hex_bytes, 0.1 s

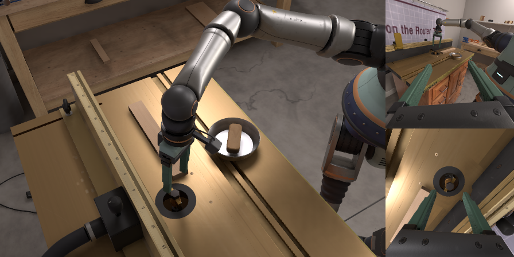R -56 731 510, -9 99 -5, -51 -9 -85, 58. L 607 588 318, -88 7 46, 44 -23 87, 80. Camera 824, -2 74 67, 100 2 0

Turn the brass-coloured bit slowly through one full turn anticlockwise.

82279A75B74E7AF7FF000800800801800800800000
